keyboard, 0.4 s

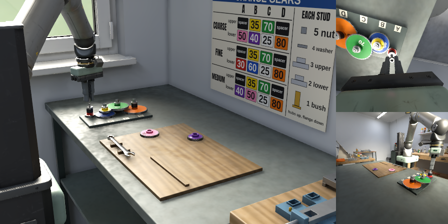R -299 417 1432, 0 100 -1, -68 -1 -73, 12. Base. Camera 506, 0 32 95, 100 1 0

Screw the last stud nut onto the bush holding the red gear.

> d1 f9 w1 x12
